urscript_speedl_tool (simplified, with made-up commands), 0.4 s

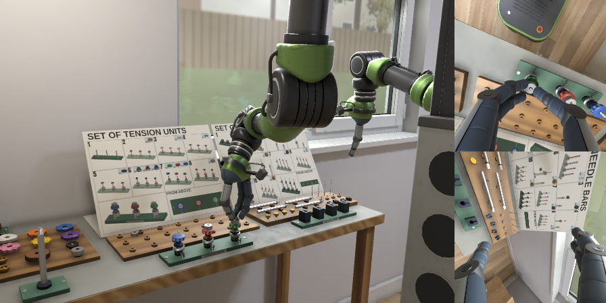R 358 167 1231, -28 72 64, -40 -69 60, 126, tips 0 -75 146, 12 74 147, -12 74 147. L 27 340 955, 0 100 0, -64 0 -77, 9, tips 0 13 145, 12 -12 147, -12 -13 146. Base. Camera 423, 0 19 98, 100 -2 0

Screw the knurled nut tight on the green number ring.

right: speedl(in_tool([0.000, 0.000, 0.000, 0.00, 0.00, 0.00]), a=5)
right: rq_move(0)
right: set_thumb([0.000, 0.000, 0.000])
right: set_index([0.000, 0.000, 0.000])
right: set_middle([0.000, 0.000, 0.000])
left: speedl(in_tool([0.001, 0.000, -0.001, 0.00, 0.01, 1.02]), a=5)
left: rq_move(255)
left: set_thumb([0.000, -0.009, 0.003])
left: set_index([0.000, 0.004, 0.000])
left: set_middle([0.000, 0.009, 0.003])
set_base([0.000, 0.000, 0.000])
